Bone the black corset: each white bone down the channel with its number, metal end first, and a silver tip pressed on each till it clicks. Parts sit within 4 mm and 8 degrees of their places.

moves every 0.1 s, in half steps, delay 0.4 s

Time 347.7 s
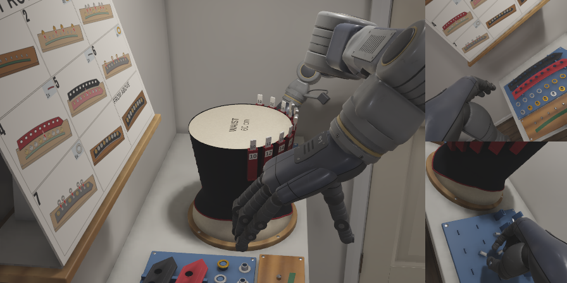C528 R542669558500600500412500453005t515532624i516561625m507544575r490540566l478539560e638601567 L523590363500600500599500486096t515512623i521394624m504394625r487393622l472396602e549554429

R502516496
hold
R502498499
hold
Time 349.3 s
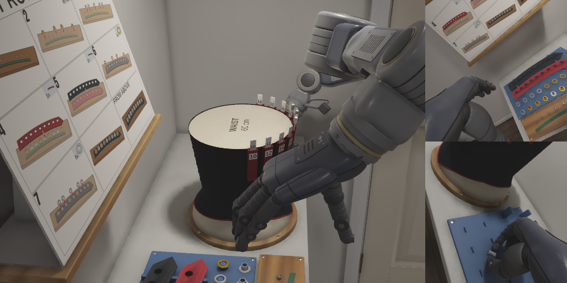C528 R542676556500600500413500451004t515533624i516561625m507544575r490540566l478539560e638605565 L523590363500600500599500486096t515512623i521394624m504394625r487393622l472396602e549554429

Rt500503499i500497499m500500499r500500499l501500499
Rt501507497i501493497m500500497r500500497l501500497
Rt501509496i502491496
Rt501510497i502491497m500500497r500500497l501500497
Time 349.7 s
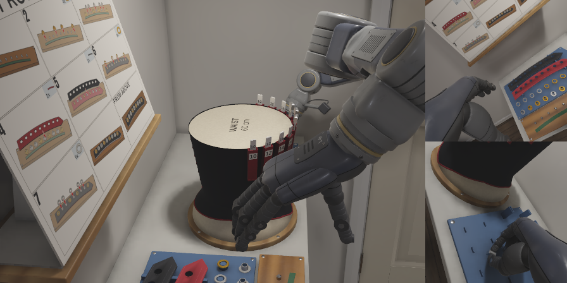C528 R542676556500600500413500451000t515537624i516557626m507544575r490540566l478539560e638605565 L523590363500600500599500486096t515512623i521394624m504394625r487393622l472396602e549554429

R502496499m500500497r500500497l501500497
R502478499m500500497r500500497
R502454499498500501500m500500497r500500497l500500498e505476512
R502420496498500504500t501508497m500500497r500500497l500500498e512462518
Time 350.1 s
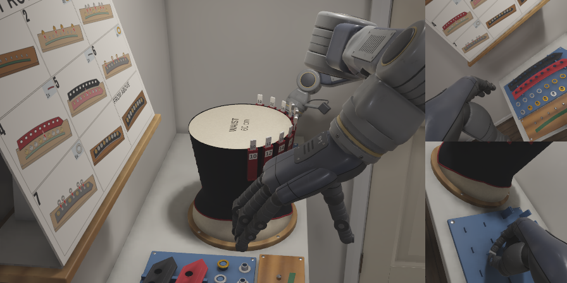C528 R542676556500600500413500451000t515538624i516556625m507544572r490540564l479539557e638605565 L523590363500600500599500486096t515512623i521394624m504394625r487393622l472396602e549554429

R502394490497502505500e517454520
R502380480495502507500m500500497r500501498l500501498e518452519
R501378470495502507500e516454516
R503382459495502507500m500500497e514454514
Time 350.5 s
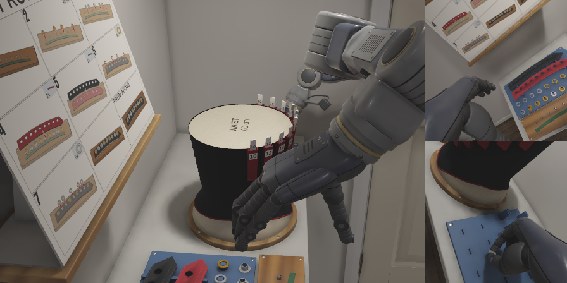C528 R542673556500600500413500452000t515539624i517556625m507544569r490540561l479539555e639603566 L523590363500600500599500486096t515512623i521394624m504394625r487393622l472396602e549554429

R501386448495502507500m500501498r499501499l500501499e509456514
R501394435495502507500e502460512
R500400425494504508500e496458511
R501408416494504508500m500500499r500501499l500501499e489454512
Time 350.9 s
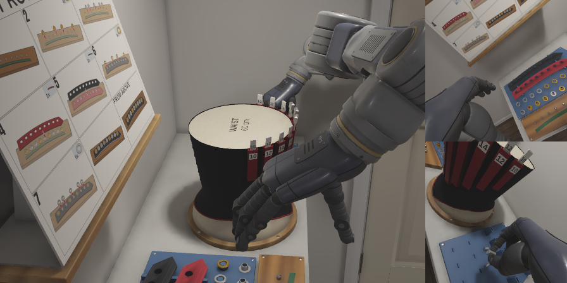C528 R542647553495600497412494453000t515538624i517556625m507544565r490540558l479540552e643593570 L523590363500600500599500486096t515512623i521394624m504394625r487393622l472396602e549554429

R502414411494502508500e480456511
R499418408495502507500
R498426413495502507500r500502499
R498458437495502507500
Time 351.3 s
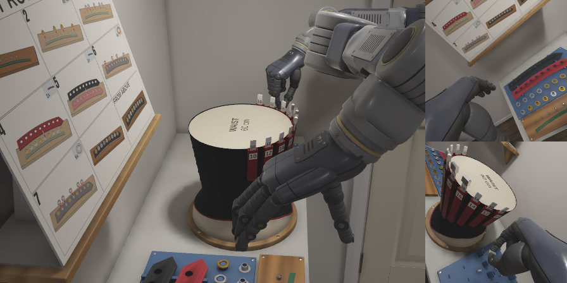C528 R542626541490599494412489455000t515538624i517556625m507545563r490541557l478541551e644583572 L523590363500600500599500486096t515512623i521394624m504394625r487393622l472396602e549554429

R499490464
R500504484
R502502496498500501500
hold
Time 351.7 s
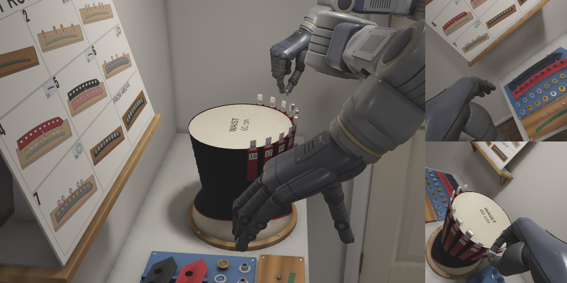C528 R541606520484598490412482457000t515538624i517556625m507545562r490542556l478542551e639573575 L523590363500600500599500486096t515512623i521394624m504394625r487393622l472396602e549554429

hold
R500506497e498498501
R499514498500502503500e499502498
R500516500
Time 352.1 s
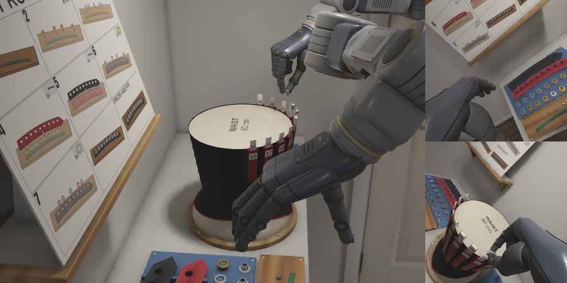C528 R540605516482598489412479458000t515538624i517556625m507545562r490543555l478542550e637573575 L523590363500600500599500486096t515512623i521394624m504394625r487393622l472396602e549554429

R502514499500502503500
R502512499
R502508499501500502500
R500504497t502508498
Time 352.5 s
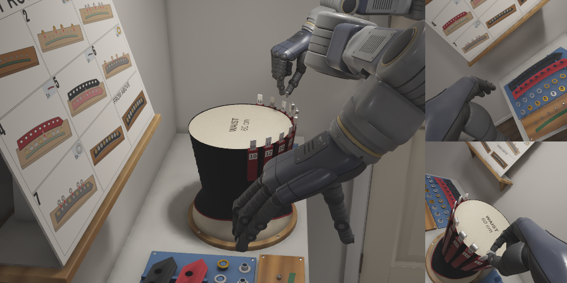C528 R540606515482598489412478458000t515538624i517556625m507545562r490543555l478542550e637573575 L523590363500600500599500486096t515512623i521394624m504394625r487393622l472396602e549554429

R500504497
hold
hold
R502504499t502511496i501488495m500500501r500500501l500500501
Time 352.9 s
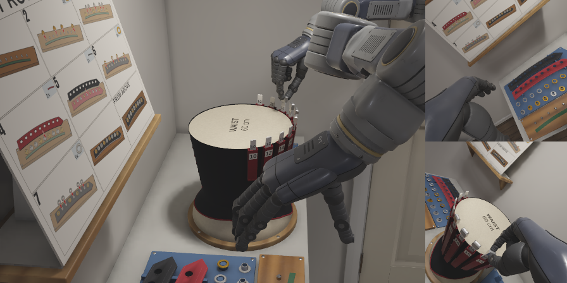C528 R540609516480597489412477459000t515539624i517556625m507545562r490543555l478542550e638575575 L523590363500600500599500486096t515512623i521394624m504394625r487393622l472396602e549554429

R502508499t503518493i503482492
R502510499t503521492i503479491
R502512499i502479490
R500514497i499479490r500500499
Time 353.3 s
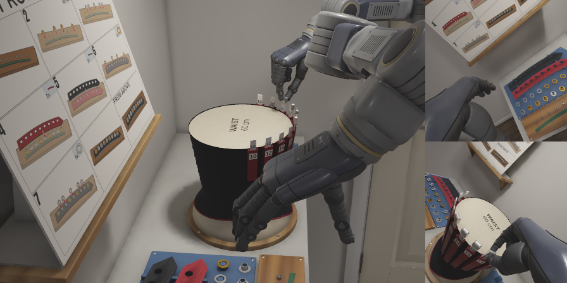C528 R540609515480597489412477459000t516538624i517556625m507545562r490543555l478542550e638575575 L523590363500600500599500486096t515512623i521394624m504394625r487393622l472396602e549554429

R500516497t505519492m500500499
R499514498
hold
hold
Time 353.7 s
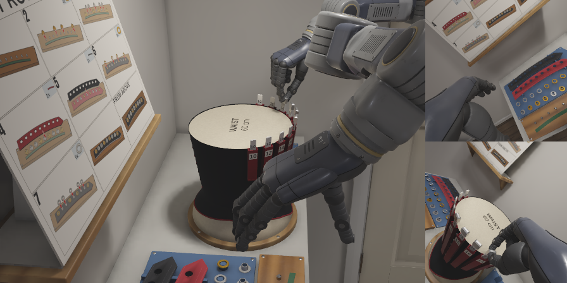C528 R540610515479597489412477459000t515540623i520556625m507545563r490543557l478542551e638576575 L523590363500600500599500486096t515512623i521394624m504394625r487393622l472396602e549554429

R502506499t506518493i503481492
R503500500t506515494i503484493l501500499
R502500499t504513495i499485494
Rt503511496
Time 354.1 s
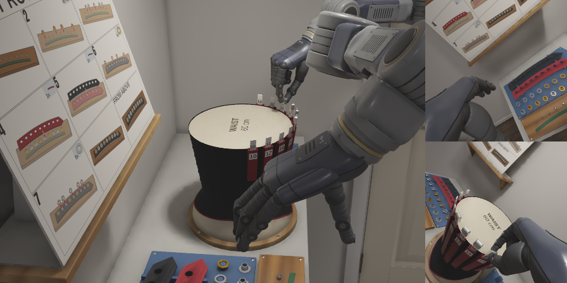C528 R540611515479597489412476459000t514540624i516555625m507545563r490543556l478542551e638576575 L523590363500600500599500486096t515512623i521394624m504394625r487393622l472396602e549554429

R503500497t505510496i500488495
Ri502490496
Rt504508498i501493498
Rt501503499i500497499
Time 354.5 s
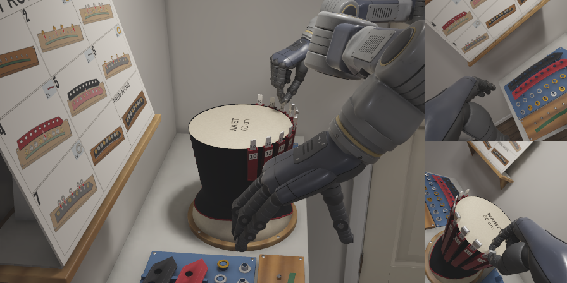C528 R539611515480597489412477459000t515539624i518555625m507545562r490543556l478542551e638576575 L523590363500600500599500486096t515512623i521394624m504394625r487393622l472396602e549554429

Rt500499500i499500500
Rt500498500i500502500
Rt500497500i500503500
Rt500496500i500504500
Rt500495500i499505500m500499505r500498504l500498504
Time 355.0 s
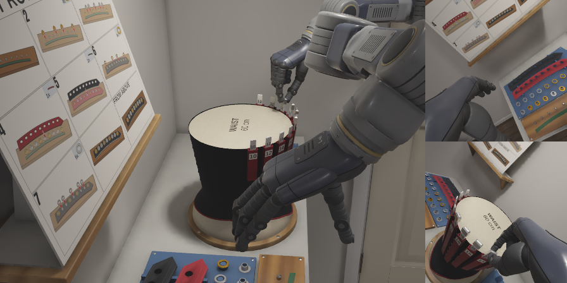C528 R540611515480597489412477459000t515538624i516557625m507545562r490543556l478542550e638576575 L523590363500600500599500486096t515512623i521394624m504394625r487393622l472396602e549554429

Rm500499504l500499503
Rm500499507r500498507l501498505
Rt500498501l500499502
R502494499
R504478499m499500502r500500502l500500502
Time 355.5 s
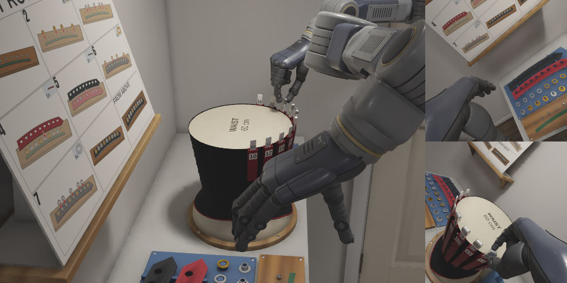C528 R540611515480597489412477459004t515533624i516561625m507544563r490542556l478541551e638576575 L523590363500600500599500486096t515512623i521394624m504394625r487393622l472396602e549554429

R505466506m499500502r500500502e501476502
R501472530504498499500m500500502r500500502
R493492558509494495500t500503500i500499500m500501503r500500502l501500503
R484528575509492495500t501507498i501495498m500501501r499500500l501500501
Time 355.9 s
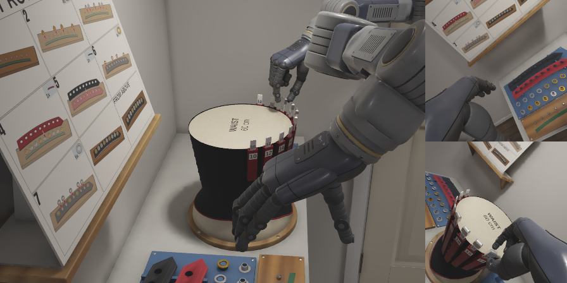C528 R540611515480597489412477459008t515530624i515563625m507543570r490540563l478540555e638576575 L523590363500600500599500486096t515512623i521394624m504394625r487393622l472396602e549554429

R479562585509492495500t500502500i500499500m500500502r500500501l500500502
R476580584510492497500m500500501e493540495
R472584580510492497500i499501501e483536496
R469586575510492497500e472540494
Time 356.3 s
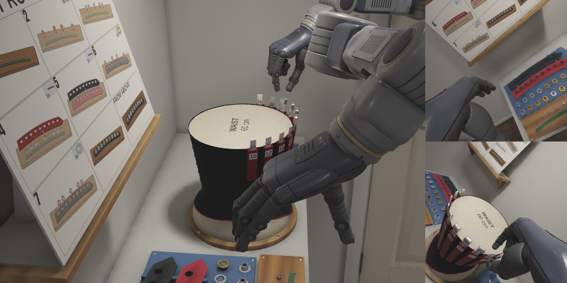C528 R539606522482598492412480457008t515530625i515563625m506543572r490540565l479540558e639573575 L523590363500600500599500486096t515512623i521394624m504394625r487393622l472396602e549554429

R464588569510494497500i500499500e461540493
R454590561512494498500e450536492
R446590555512492498500e436538488
R440590547512492498500e428536484
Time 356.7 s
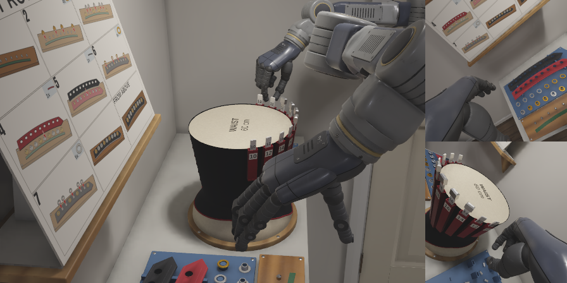C528 R534622541485599497414486450005t515532625i515562625m506544574r490540566l478539560e638582574 L523590363500600500599500486096t515512623i521394624m504394625r487393622l472396602e549554429

R438592541512494498500e423534478
R438592535512494498500e417532472
R446588529510494500500e421530467
R466570515507496499500
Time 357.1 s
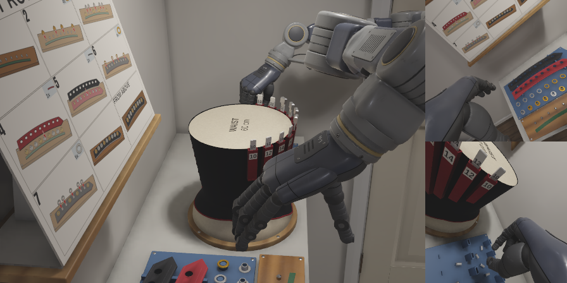C528 R524642555488599503417492445005t515532625i515561626m506544574r490540566l478539560e627590572 L523590363500600500599500486096t515512623i521394624m504394625r487393622l472396602e549554429

R487546503
R499522498503500503500
hold
hold
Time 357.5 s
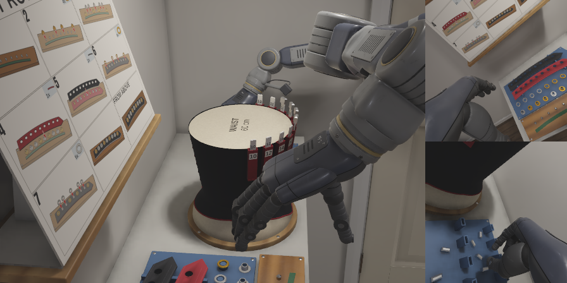C528 R511662564490599509420497440005t515532625i515561626m506544574r490540566l478539560e610598566 L523590363500600500599500486096t515512623i521394624m504394625r487393622l472396602e549554429

hold
hold
hold
hold
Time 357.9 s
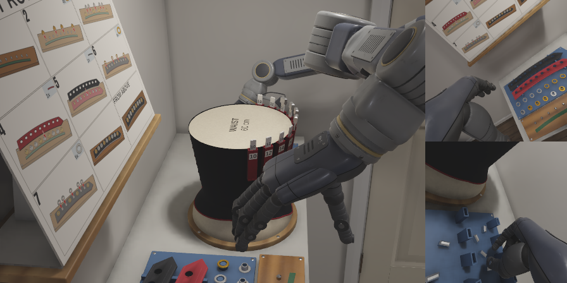C528 R509669564489599511421498439005t515532625i515561626m506544574r490540566l478539560e607601563 L523590363500600500599500486096t515512623i521394624m504394625r487393622l472396602e549554429

R500496497
hold
hold
hold
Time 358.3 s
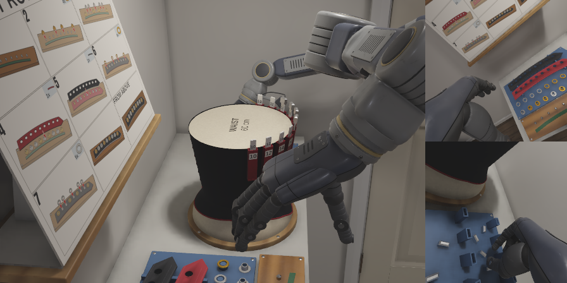C528 R509669564489599511420498439005t515532625i515561626m506544574r490540566l478539560e607601563 L523590363500600500599500486096t515512623i521394624m504394625r487393622l472396602e549554429

R505512496
R505528493502500499500
R503532495
R502528496t500506500i501496500
R503516497i501495500
Rt500506500i501495500
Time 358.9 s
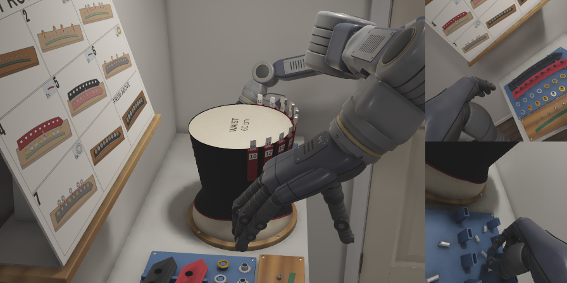C528 R509671564489599511420498439005t515532625i515561626m506544574r490540566l478539560e607601563 L523590363500600500599500486096t515512623i521394624m504394625r487393622l472396602e549554429

Rt500506500i500495500
Rt500504499i500497499
Rt501508497i501493497m500500498r500500498l501500498
Rt501511495i502489495m500500497r500500497
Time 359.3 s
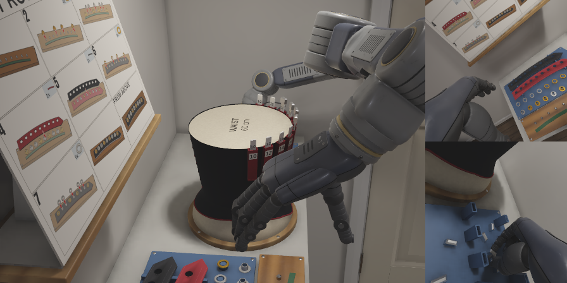C528 R509676564489599512420499439000t515537625i516558626m506544574r490540566l478539560e606604561 L523590363500600500599500486096t515512623i521394624m504394625r487393622l472396602e549554429

Ri502490496m500500497l501500497
R502494499t501511496i502489496m500500497r500500497
R503480497m500500497r500500497l500500498
R505460496i501490497m500500497r500500497l500500498e507480515
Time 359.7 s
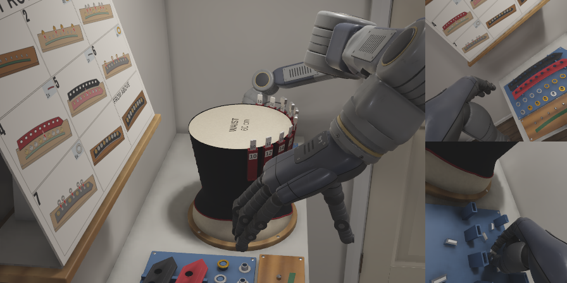C528 R509676564489599512420499439000t515538625i516557626m506544574r490540566l479539559e606604561 L523590363500600500599500486096t515512623i521394624m504394625r487393622l472396602e549554429

R508428488498498504500e522468526
R515402480497498505500m500500497r500500497l500501498e533462530
R525394467495498504500e540460529
R530394457494496505500t502511497m500500497r500501497l500501498e543462527
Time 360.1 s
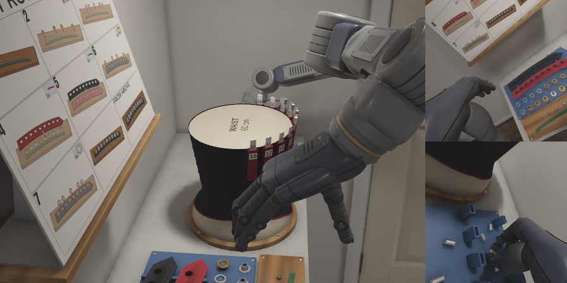C528 R509675564489599512420499439000t515539624i516556625m506544570r490540562l479540556e606603561 L523590363500600500599500486096t515512623i521394624m504394625r487393622l472396602e549554429

R535396451494496505500e542464523
R538398448495498504500m500500497l500501498e539462519
R538402445495498504500m500501498r499501499e537460516
R538404443494496505500e531464513
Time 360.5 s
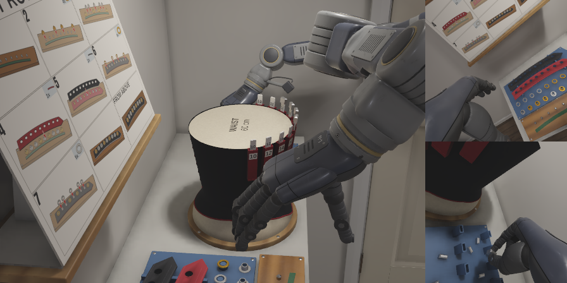C528 R513653558486599509422495438000t515539624i516556626m506544566r491540559l479541554e614596568 L523590363500600500599500486096t515512623i521394624m504394625r487393622l472396602e549554429

R540402441494496505500e530462511
R541404440494496505500r500501499l500500499e526462510
R541406440494496505500e525462508
R542410437494496505500e524464507
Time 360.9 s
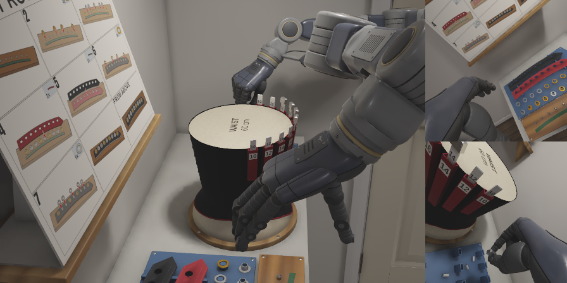C528 R520632547482598506423489437000t515539625i516556626m507545563r490541557l478542552e624587572 L523590363500600500599500486096t515512623i521394624m504394625r487393622l472396602e549554429

R542424432492496506500e518470503
R539444431492496506500
R525484451494498505500
R508518478497498503500
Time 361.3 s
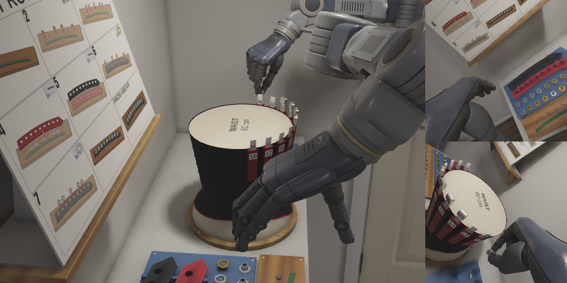C528 R529611534477597501425484435000t515539625i516556626m507545563r490542556l478542551e630579575 L523590363500600500599500486096t515512623i521394624m504394625r487393622l472396602e549554429

R501522494
R499508498
hold
hold
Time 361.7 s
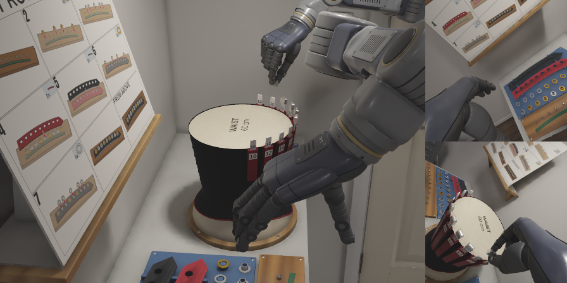C528 R535603522473596497428478435000t515539625i516556626m507545563r490542556l478542551e634575575 L523590363500600500599500486096t515512623i521394624m504394625r487393622l472396602e549554429

hold
hold
R504500499
hold
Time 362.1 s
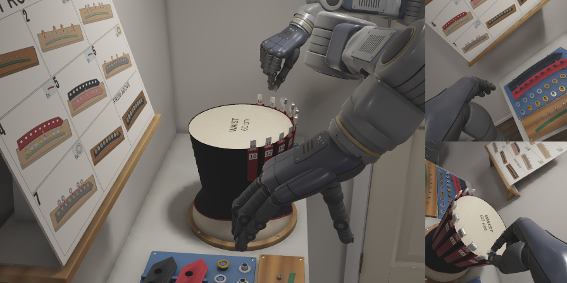C528 R535605522473596496428478434000t515539625i516556626m507545563r490542556l478542551e634577575 L523590363500600500599500486096t515512623i521394624m504394625r487393622l472396602e549554429

hold
R502500499
hold
hold
R502504499
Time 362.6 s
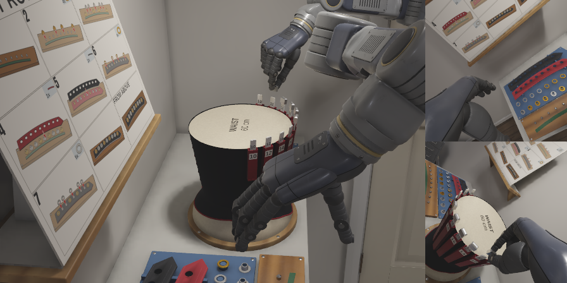C528 R535605522473596496428478434000t515539625i516556626m507545563r490542556l478542551e635577575 L523590363500600500599500486096t515512623i521394624m504394625r487393622l472396602e549554429

R502512499
R500514500500500503500
R499514498
R500510497
R500508497
R502506499
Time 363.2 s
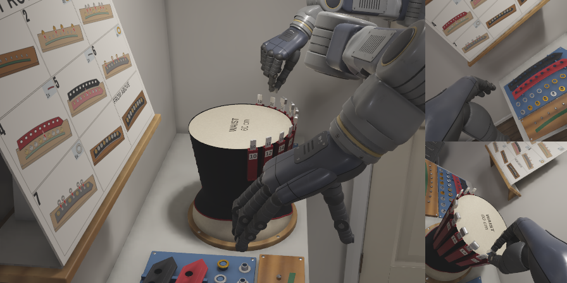C528 R535607522474596496428478434000t515539625i516556626m507545563r490542556l478542551e635578575 L523590363500600500599500486096t515512623i521394624m504394625r487393622l472396602e549554429

R502504499
hold
hold
R500504497t502513495i502487495
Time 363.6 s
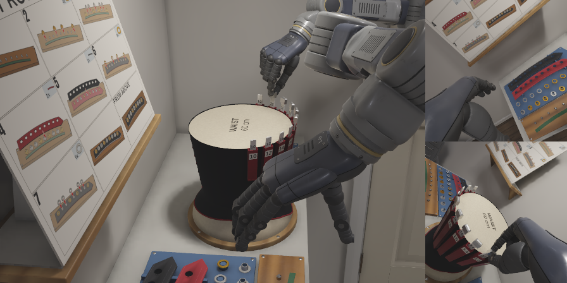C528 R534609522472596496428477434000t515539625i516556626m507545563r490542556l478542551e635580574 L523590363500600500599500486096t515512623i521394624m504394625r487393622l472396602e549554429

R500506497t504520492i504480491l500500501
R502508496t504522491i504477490
R503512497t504522491r500501500
R502514499l501500500
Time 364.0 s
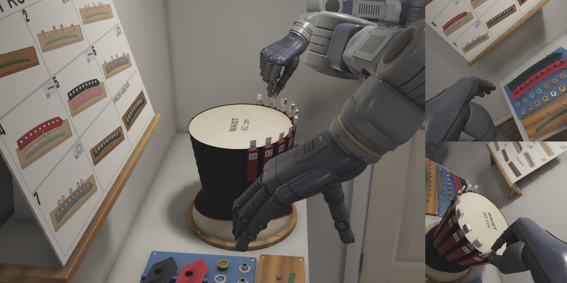C528 R534610522472596496428476434000t515539625i516556626m507545563r490542556l478542551e635581574 L523590363500600500599500486096t515512623i521394624m504394625r487393622l472396602e549554429

R500514497
R500514497
hold
hold
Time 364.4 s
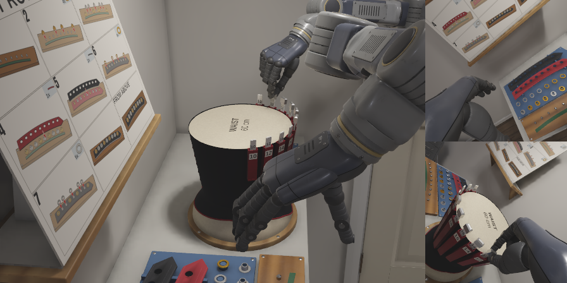C528 R534611522472596496428476434000t515540624i517555626m507545563r490543556l478542551e635581574 L523590363500600500599500486096t515512623i521394624m504394625r487393622l472396602e549554429

R502504499t505518493i502480491e498494501
R503500500t505516495i502483493e498490501
R502500499t504514495i501485494
R503500497t503513495i500486494
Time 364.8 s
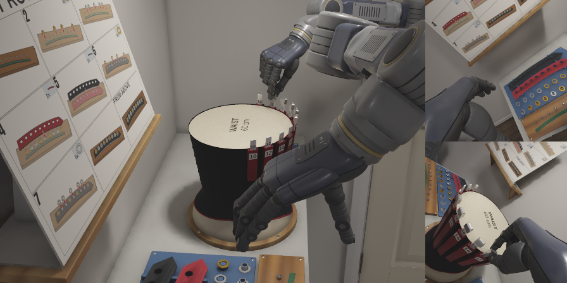C528 R534611522471596496428476435000t514540624i518556626m507545563r490543556l478542551e635582574 L523590363500600500599500486096t515512623i521394624m504394625r487393622l472396602e549554429

Rt503512496
Ri501487495
Rt503509497i501491497
Rt501503499i500497499
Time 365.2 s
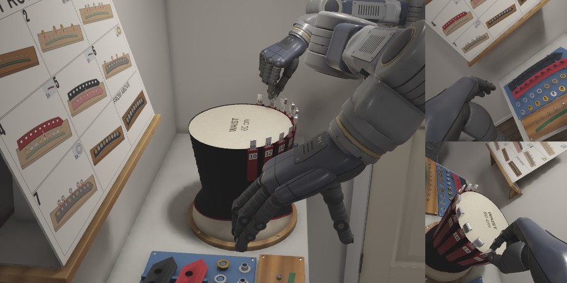C528 R534611522472596496428476435000t516540624i518556626m507545563r490543556l478542551e635580574 L523590363500600500599500486096t515512623i521394624m504394625r487393622l472396602e549554429

Rt500499500i500501500
Rt500498500i500502500
Rt500497500i500503500
Rt501496500i500504500
Rt500493500i499506500m500498503r500498503l501498502
Rt500495500i499504500m500499503r500497504l501497503
Ri499502500m500499508r500498507l500498506
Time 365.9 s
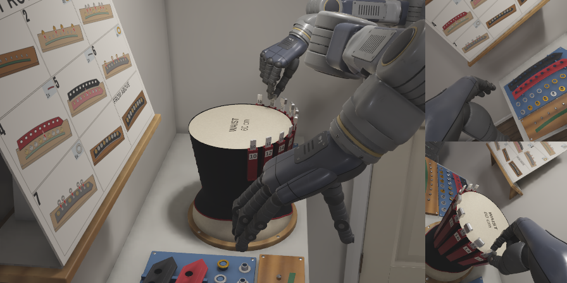C528 R534611522472596496428477434000t515537625i517558626m507545563r490543556l478542551e635580574 L523590363500600500599500486096t515512623i521394624m504394625r487393622l472396602e549554429

Ri499500500
R502494499m500500504r500500504l500500503
R504476502m500500502l500500502
R504462507m500500502r500500502
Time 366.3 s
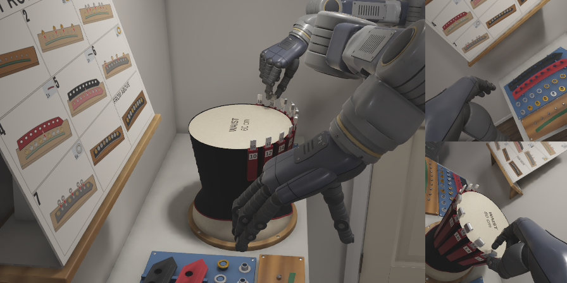C528 R534611522472596496428477434007t515531625i516563626m507544565r490541559l479540553e635580574 L523590363500600500599500486096t515512623i521394624m504394625r487393622l472396602e549554429

R487468529499498493500l500500502
R470490551500498487500i500499500m500500502
R454536564500496484500e448502499
R445576566500496484500e447524495
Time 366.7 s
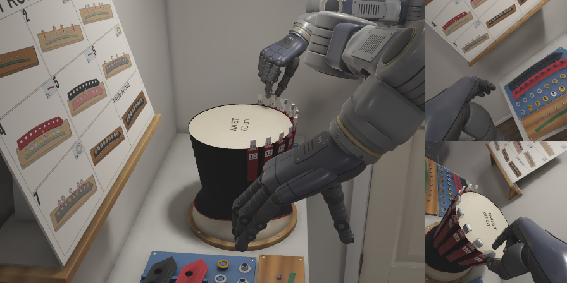C528 R534609522472596496428477434008t515531625i516564626m507543571r490540564l478539558e635580574 L523590363500600500599500486096t515512623i521394624m504394625r487393622l472396602e549554429

R444596564500498487500e443534490
R447600562501498489500e442536486
R452602558503498487500e435536481
R452604555502498490500e428534476
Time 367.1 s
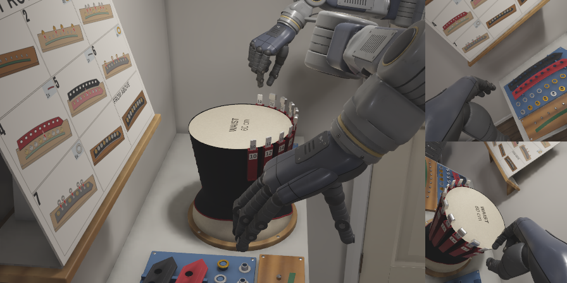C528 R529608532480598495428482433008t515531625i516563626m507543574r490540566l478539560e628578575 L523590363500600500599500486096t515512623i521394624m504394625r487393622l472396602e549554429

R455608553502498490500e425534469
R460612549501498489500e419532461
R470618535501498489500e421534454
R481614524502498490500e427532449
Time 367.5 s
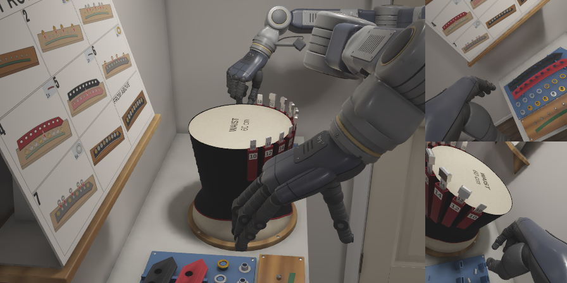C528 R518627545489599494428488432007t515531625i516563626m507543574r490540566l478539560e615586572 L523590363500600500599500486096t515512623i521394624m504394625r487393622l472396602e549554429

R498588507503500495500
R508558494503500497500
R509526492
R505506496
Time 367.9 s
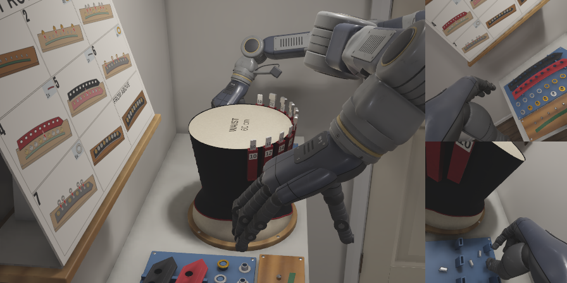C528 R508655556499600494429495430007t515531625i516563626m507543574r490540566l478539560e599593563 L523590363500600500599500486096t515512623i521394624m504394625r487393622l472396602e549554429

hold
R502498499
R503500497
R508510494501502502500
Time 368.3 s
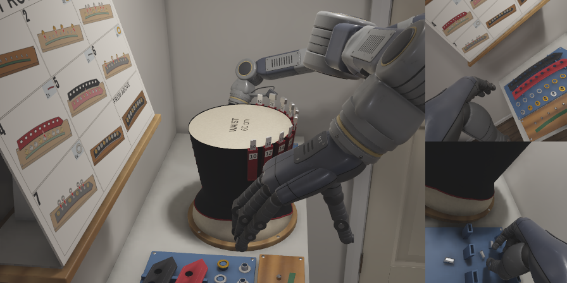C528 R508670556503600495429499429007t515531625i516563626m507543574r490540566l478539560e593598558 L523590363500600500599500486096t515512623i521394624m504394625r487393622l472396602e549554429

R510522490501504502500
R510526490500504500500
R508526494
R505514496
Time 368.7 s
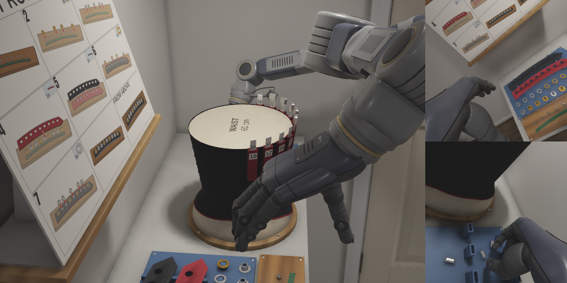C528 R508670556503600495429499429007t515531625i516563626m507543574r490540566l478539560e594598558 L523590363500600500599500486096t515512623i521394624m504394625r487393622l472396602e549554429

hold
R502498499
R502498499
hold
